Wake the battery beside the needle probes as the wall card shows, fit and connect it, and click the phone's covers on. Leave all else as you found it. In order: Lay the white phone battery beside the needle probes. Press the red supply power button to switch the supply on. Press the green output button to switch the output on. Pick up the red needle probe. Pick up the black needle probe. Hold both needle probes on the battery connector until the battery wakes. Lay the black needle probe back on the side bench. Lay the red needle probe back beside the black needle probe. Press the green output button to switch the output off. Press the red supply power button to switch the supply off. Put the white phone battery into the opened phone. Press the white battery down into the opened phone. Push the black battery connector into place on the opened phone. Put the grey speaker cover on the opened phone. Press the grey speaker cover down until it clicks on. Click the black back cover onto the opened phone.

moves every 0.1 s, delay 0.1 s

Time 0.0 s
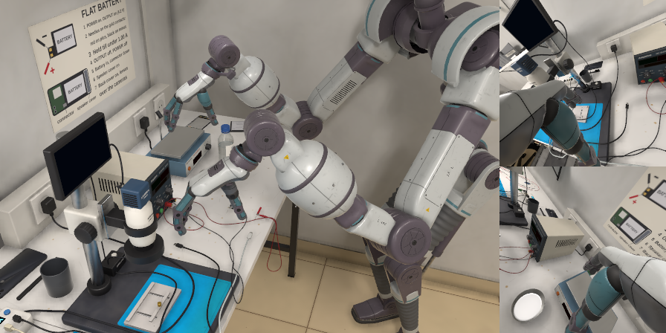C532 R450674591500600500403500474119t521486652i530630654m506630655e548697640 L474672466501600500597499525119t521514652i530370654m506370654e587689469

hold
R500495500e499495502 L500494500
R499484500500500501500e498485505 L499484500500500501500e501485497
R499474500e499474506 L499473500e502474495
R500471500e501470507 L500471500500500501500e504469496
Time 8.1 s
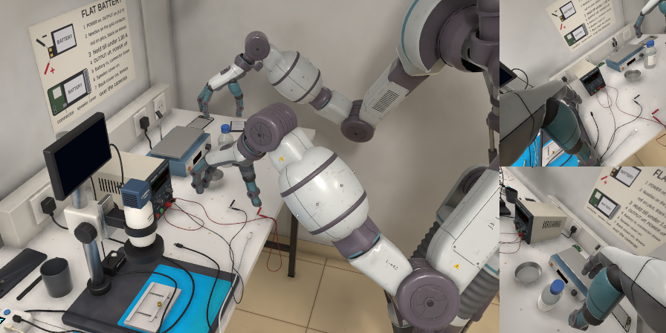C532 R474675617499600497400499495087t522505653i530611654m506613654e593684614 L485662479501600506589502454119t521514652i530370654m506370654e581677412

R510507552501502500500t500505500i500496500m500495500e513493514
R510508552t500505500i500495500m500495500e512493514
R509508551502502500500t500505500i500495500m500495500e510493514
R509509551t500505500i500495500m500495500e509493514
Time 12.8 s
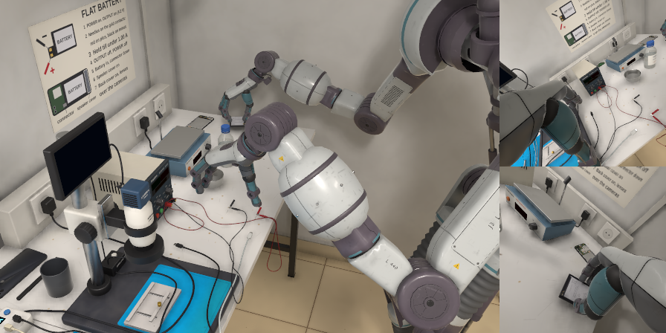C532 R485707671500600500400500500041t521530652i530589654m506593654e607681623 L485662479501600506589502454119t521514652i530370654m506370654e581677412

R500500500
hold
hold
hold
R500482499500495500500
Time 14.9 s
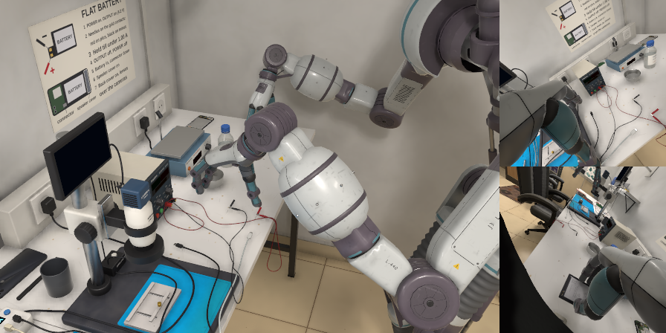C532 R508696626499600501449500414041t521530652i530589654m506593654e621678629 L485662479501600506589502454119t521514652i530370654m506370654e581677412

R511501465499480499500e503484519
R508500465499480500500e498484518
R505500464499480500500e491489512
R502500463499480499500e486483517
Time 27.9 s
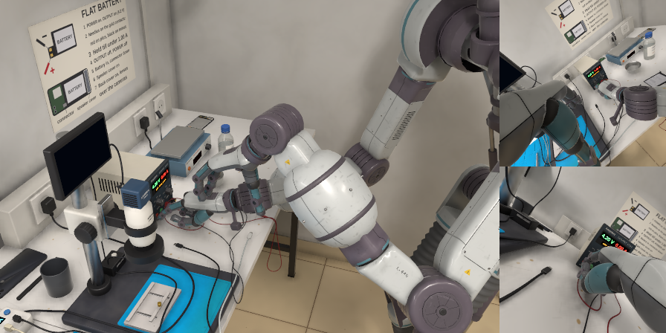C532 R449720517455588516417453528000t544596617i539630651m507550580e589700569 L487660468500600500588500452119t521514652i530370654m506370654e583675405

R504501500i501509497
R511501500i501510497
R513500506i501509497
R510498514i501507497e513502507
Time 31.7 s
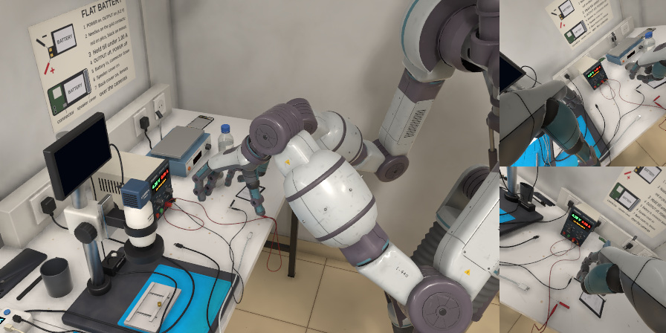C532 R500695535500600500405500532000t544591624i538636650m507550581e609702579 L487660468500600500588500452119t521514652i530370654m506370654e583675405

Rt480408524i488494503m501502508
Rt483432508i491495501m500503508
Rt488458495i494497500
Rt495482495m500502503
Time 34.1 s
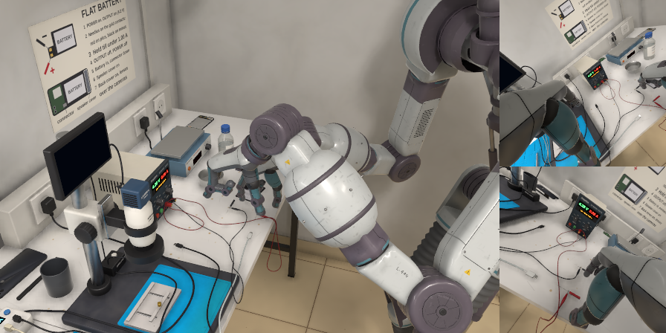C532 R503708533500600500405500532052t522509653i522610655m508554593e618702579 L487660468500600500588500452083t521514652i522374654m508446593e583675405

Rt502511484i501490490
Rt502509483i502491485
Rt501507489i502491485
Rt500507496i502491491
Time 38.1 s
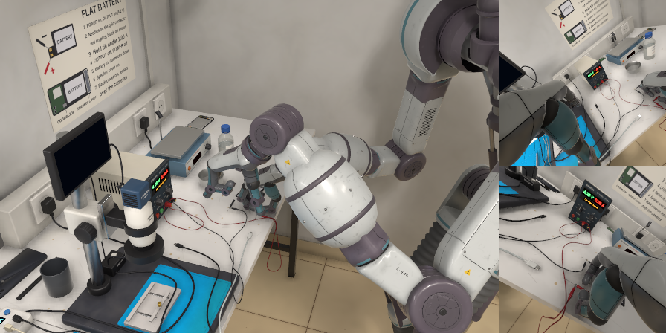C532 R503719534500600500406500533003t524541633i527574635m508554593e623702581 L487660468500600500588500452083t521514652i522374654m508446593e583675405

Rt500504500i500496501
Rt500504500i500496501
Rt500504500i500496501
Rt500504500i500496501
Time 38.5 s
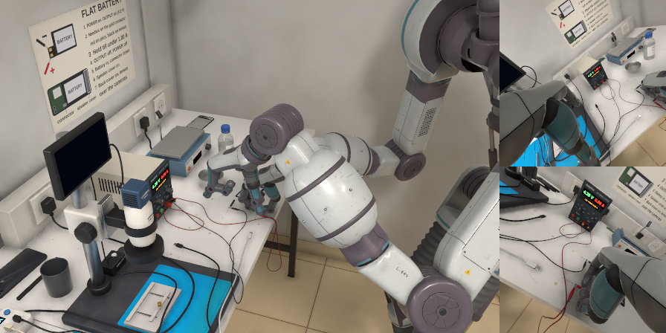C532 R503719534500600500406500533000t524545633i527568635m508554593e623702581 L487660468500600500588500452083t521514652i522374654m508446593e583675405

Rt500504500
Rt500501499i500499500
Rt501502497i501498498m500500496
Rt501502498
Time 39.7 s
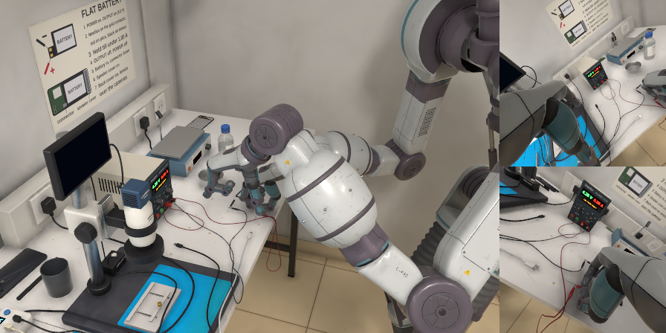C532 R504718535500600500406500533000t524547633i528567635m509555582e623702581 L486660468500600500588500452083t521514652i522374654m508446593e583675405

R502483507
R501483504
hold
hold
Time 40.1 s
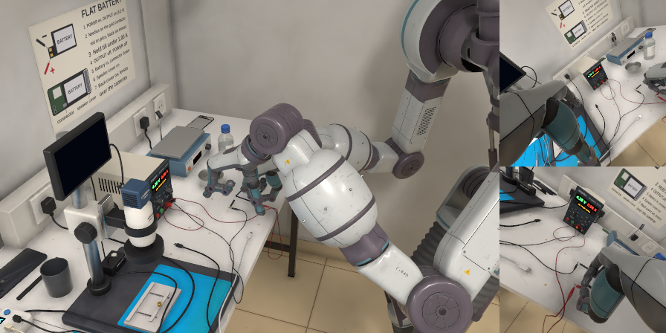C532 R504712538500600500406500533000t524547633i528567635m509555581e622701583 L487660468500600500588500452083t521514652i522374654m508446593e583675405

hold
hold
R500500500
hold
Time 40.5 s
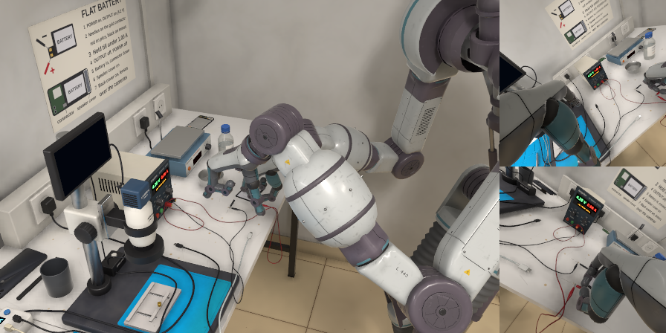C532 R504712538500600500406500533000t524547633i528567635m509555581e622701583 L487660468500600500588500452083t521514652i522374654m508446593e583675405

hold
hold
hold
hold
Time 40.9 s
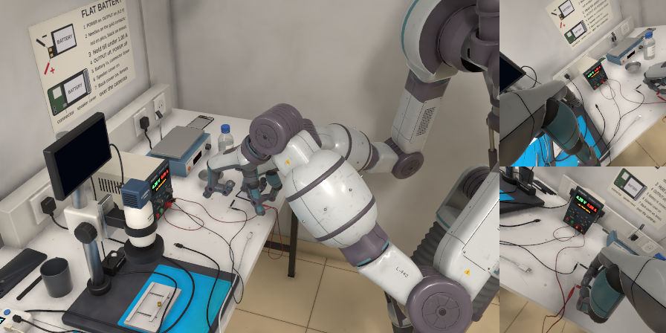C532 R504712538500600500406500533000t524547633i528567635m509555581e622701583 L486660468500600500588500452083t521514652i522374654m508446593e583675405

hold
hold
hold
hold
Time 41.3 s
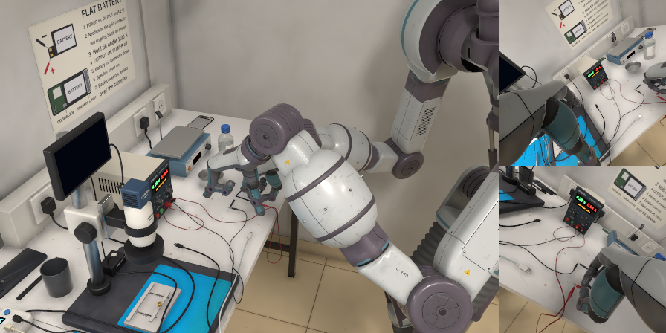C532 R504712538500600500406500533000t524547633i528567635m509555581e622701583 L487660468500600500588500452083t521514652i522374654m508446593e583675405

hold
hold
hold
hold
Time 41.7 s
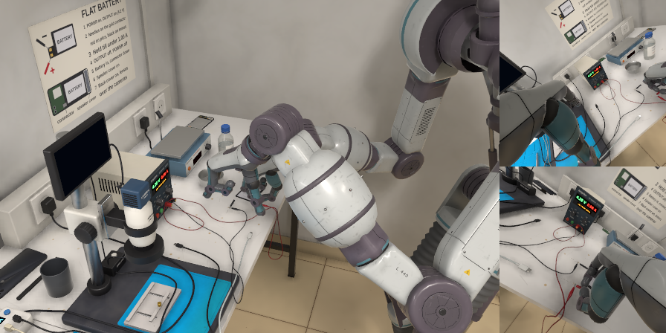C532 R504712538500600500406500533000t524547633i528567635m509555581e622701583 L487660468500600500588500452083t521514652i522374654m508446593e583675405

Ri501496498m500501500
R499496502500498500500 L500504507t500498501i500502501
R497487507500494501500 L498515523500499500500t500495501
R495484514499490503500 L497525538500498500500t500493501i500504500
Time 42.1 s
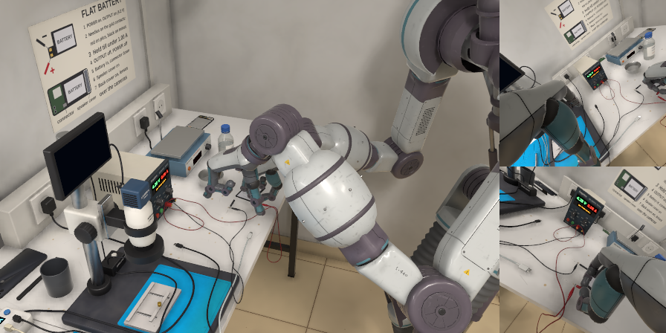C532 R504710538500600500405500531000t524547633i528567635m509555581e622701583 L487662470500600500588500452082t521513652i522376654m508446593e583675405

R492490522498486504500 L497529545500497500500t500493501i500505500e500509521
R491497526498483504500 L497528545500497501500t500493501i500506500e497502510
R490499527498481505500 L497528544500497501500t500491500i500505500e492494500
R491500526498481505500 L497529543500497500500t500493500i500506500e492496504
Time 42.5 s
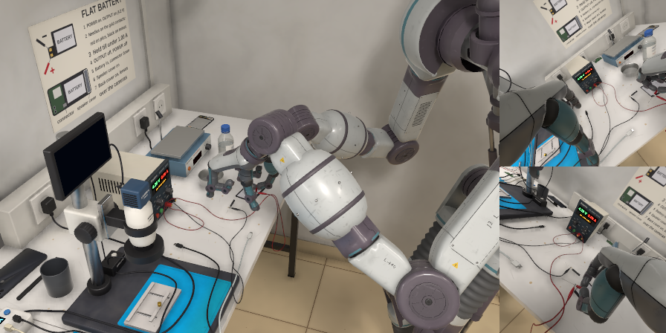C532 R501707547495600498401495510000t524547633i528567635m509555581e622697597 L485673489500600500590500455070t522504654i522383655m508446593e582678412

R490500527498481505500 L497528543500497500500i500508500e489494506
R490501527497481505500 L497528545501497501500t499497499i499509500e491498512
R490501528497481505500 L497529544501497501500t500494500i500510496e495504521
R490500528497481505500 L497529544501497500500t500491500i501510490
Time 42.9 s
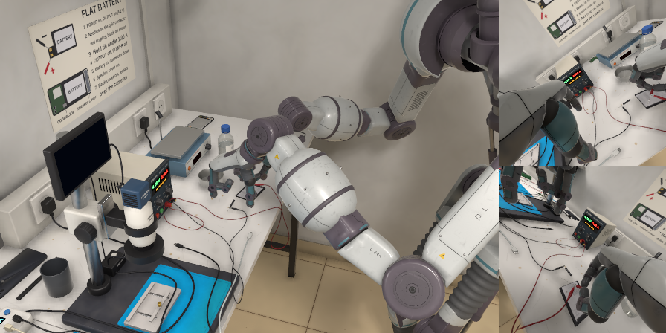C532 R497707557489599494402488482000t524547633i528567635m509555581e625685619 L484685507500600500592500460057t521497654i521393655m508446593e578676415

R490499527497481505500 L497528543500497501500t500491497i502510485
R490500527497481505500 L497528544500498501500t500491491i502509485
R489501528497481505500 L497529544500498501500t502490485i502508491
R489501528497481505500 L497528544500497501500t503491483i502509496
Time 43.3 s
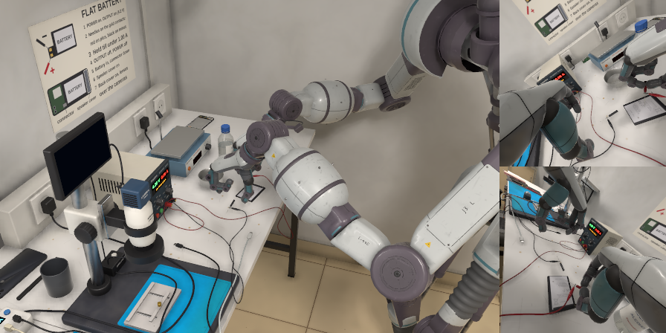C532 R493707568485598488412481456000t524547633i528567635m509555581e624668639 L483697526501600500593499463036t522484648i524408637m508446593e577679430

R489501528498481505500 L497529544500497501500t502492488e499504534
R489502527498481505500 L498525537501498501500t500491495i500505500e494498523
R489505525497482504500 L499513520t499490499i500505500e494497509
R490508520497485504500 Lt500492500
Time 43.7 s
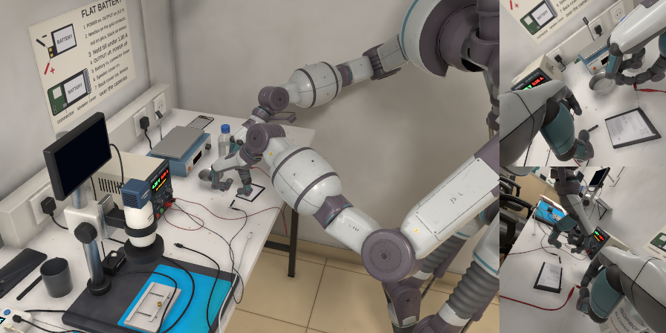C532 R488707579482597482429474434000t524547633i528567635m509555581e616646656 L482708542500600500594500467021t524472634i525416635m508446593e576680443

R494511509498491502500 L500500498500499500500t500498500
R497512500 Lt500499500
R498513497 Lt500499500
R498511497 Lt500501499i500501500
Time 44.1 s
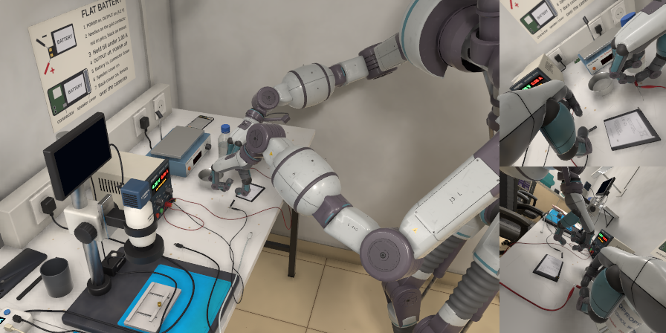C532 R486712582482596477438471427000t524547633i528567635m509555581e613645656 L482708542500600500595500468014t524467634i526419635m508446593e575680444

R499507499 Lt501496498i501505498m500500498
Lt500498500i500500501m501500500
L500500500t500497499i500502499m500500499
Lt500500501i500498501m500500501
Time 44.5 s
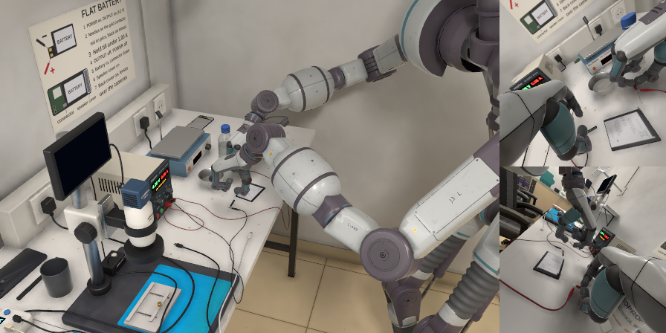C532 R485714582482596477438471428000t524547633i528567635m509555581e612647655 L482708542500600500595500467010t524464633i526421635m509446592e575680444

Li500498500
hold
hold
hold
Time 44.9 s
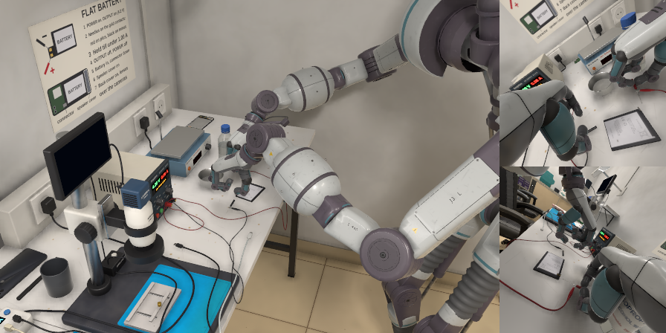C532 R486714582482596477437471428000t524547633i528567635m509555581e612647655 L482708542500600500595500467011t524464633i526420635m509446593e575680444

hold
hold
hold
hold
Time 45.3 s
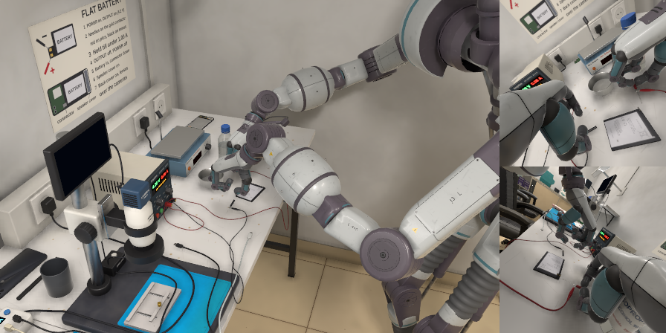C532 R486714582482596477437471428000t524547633i528567635m509555581e612647655 L482708542500600500595500467011t524464633i526419635m509446593e575680444

hold
L501513501501501500500
L502526502
L503527501
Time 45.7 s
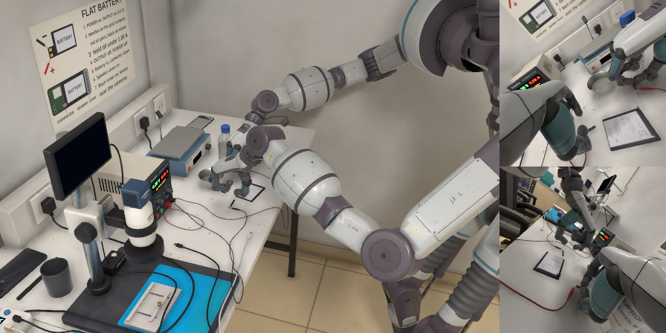C532 R486714582482596477437471428000t524547633i528567635m509555581e612647655 L483711543500600500594500467011t524464633i526419635m509446593e576680444

L501517501
L500511500
L500510500
L500506500
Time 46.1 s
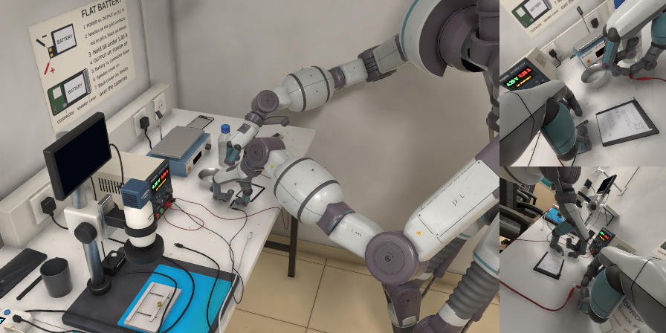C532 R486714582482596477437471428000t524547633i528567635m509555581e612647655 L483719543500600501594500467011t524464633i526419635m509446593e578683444

L501504500
hold
Li499500501
hold
Li499500502
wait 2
Lt500497500i500502501
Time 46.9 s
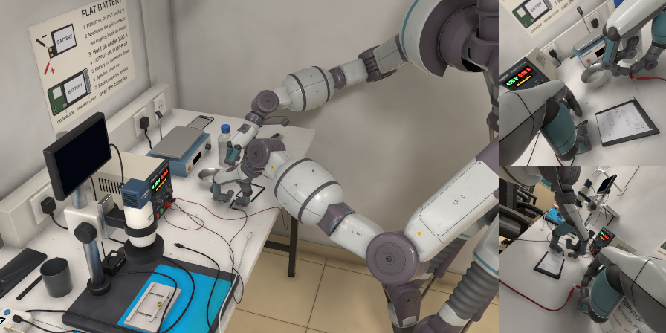C532 R486714582482596477437471428000t524547633i528567635m509555581e612647655 L483719543500600501594501467011t524464633i526420635m509446593e579683444

Lt500495500i500504501
hold
Lt500497500i500504501
Lt500498500i500504501
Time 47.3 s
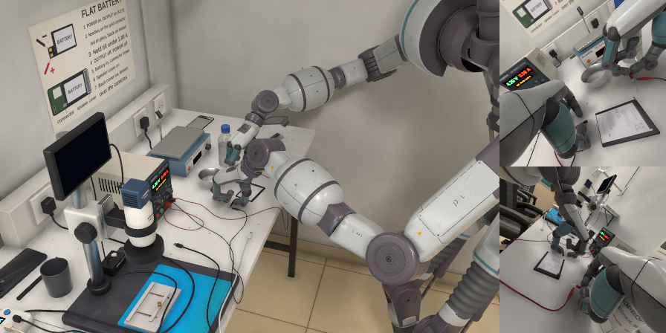C532 R486714582482596477437471428000t524547633i528567635m509555581e612647655 L483719543499600501594501467005t524460633i526424635m509446593e579683444

Lt500498500i500504501
Lt500497500i500504501
Lt500496500i500504501
Lt500496500i500504501
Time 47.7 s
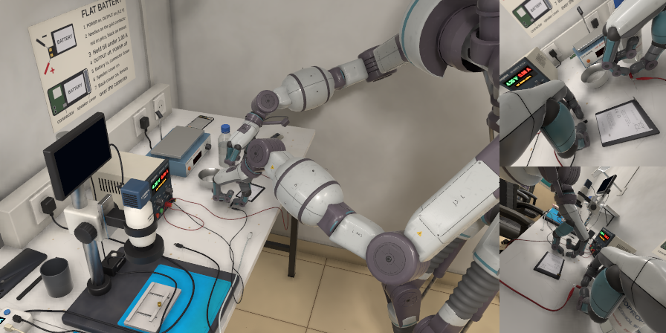C532 R486714582482596477437471428000t524547633i528567635m509555581e612647655 L483719543500600501594501467000t524457633i527429635m509446593e579683444

Lt500496500i500504501
Lt500496500i500504501
Lt501500500
Lt500499499i500501500m500500499
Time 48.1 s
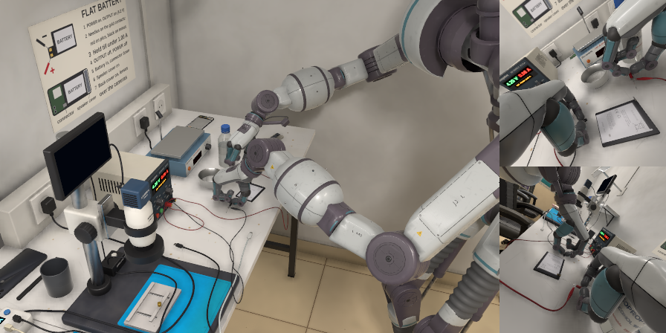C532 R486714582482596477438471428000t524547633i528567635m509555581e612647655 L483719543500600501594501467000t524453634i527433635m509446593e579683444

Lt501498498i501502498m500500496
hold
Lt500496499i500503499m500500496
Lt500497499m500500496
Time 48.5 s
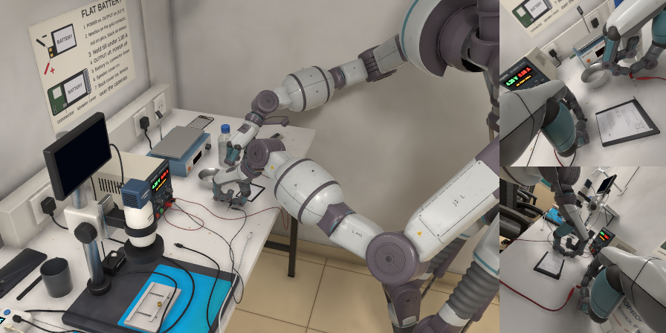C532 R486714582482596477437471428000t524547633i528567635m509555581e612647655 L483719543500600501594501467000t525454633i528433634m509446589e579683444

Lm500500496
L501502500m500500496
L501500500
L501497502m500499497e495496498
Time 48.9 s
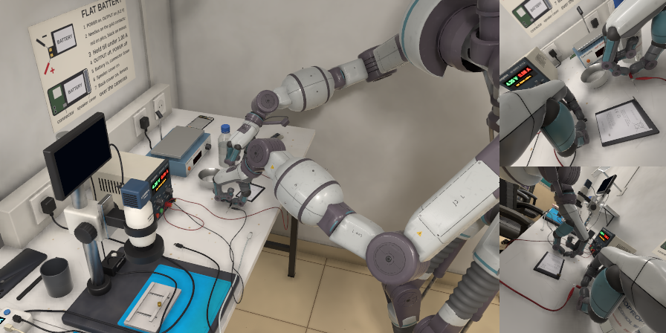C532 R486714582482596477437471428000t524547633i528567635m509555581e612647655 L483719543500600501594501467000t524453633i528433635m509446584e579683444

L502496505e491493497
L502494507e490492497
L502491507e489491497
L502487507e490492498
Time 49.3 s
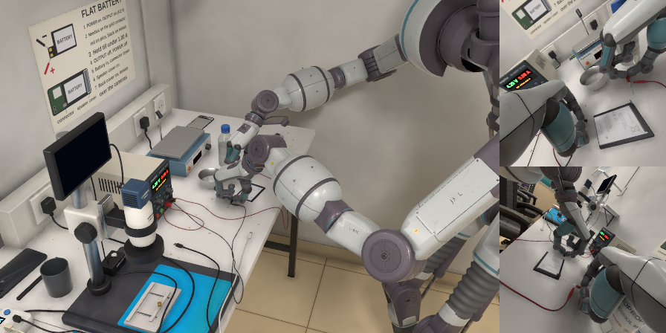C532 R486714582482596477437471428000t524547633i528567635m509555581e612647655 L484717545500600501594500467000t524453633i528433635m509445582e576681443

L501484505
L502488503
L501493501
hold
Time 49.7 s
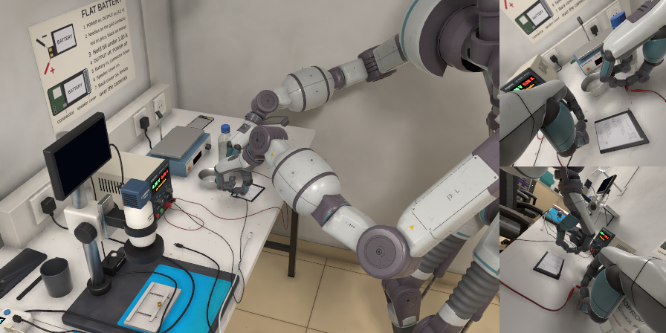C532 R485714582482596477438471428000t524547633i528567635m509555581e612647655 L484711547500600501594500467000t524453633i528433635m509445581e573678443

hold
hold
hold
hold
L501489500500503500500
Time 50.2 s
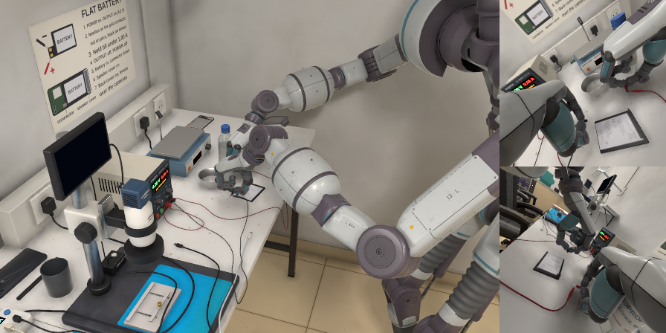C532 R485714582482596477437471428000t524547633i528567635m509555581e612647655 L484711547500600501594500467000t524453633i528433635m509445581e573678443

L501479499500507500500
L503480497500511500500
L505489496500515500500
L507495495500517500500
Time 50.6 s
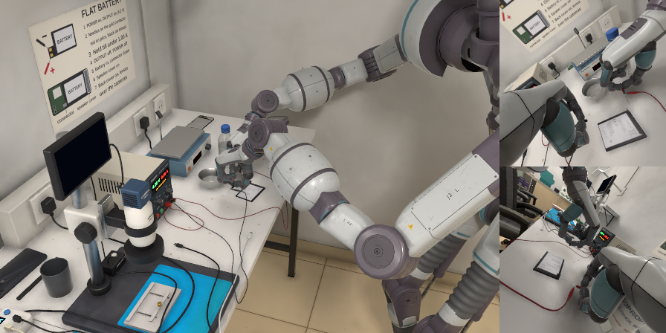C532 R486714582482596477438471428000t524547633i528567635m509555581e612647655 L486705546500600500590500456000t524453633i528433635m509445581e571676440

L507496494500517499500
L508497493500517499500
L509497493500517499500e494490479
L509497494501517499500
